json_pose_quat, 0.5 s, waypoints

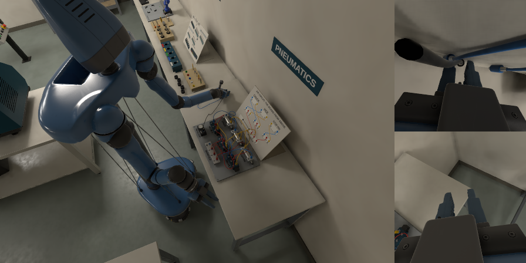R 504 -373 1137, 72 -26 -65, -34 -94 0, 26. L 486 652 818, 43 70 -57, -85 52 0, 19. Base. Camera 576 -658 2134, -17 55 -82, 98 16 -10
{"right": {"position": [0.504, -0.373, 1.137], "rotation": [0.072, 0.893, -0.159, 0.415], "gripper": 0.026}, "left": {"position": [0.486, 0.652, 0.818], "rotation": [0.404, -0.433, 0.773, 0.227], "gripper": 0.019}, "base": [0.000, 0.000, 0.000]}

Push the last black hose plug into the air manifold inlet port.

{"right": {"position": [0.504, -0.372, 1.137]}, "left": {"position": [0.486, 0.652, 0.816], "rotation": [0.402, -0.434, 0.774, 0.226], "gripper": 0.003}}
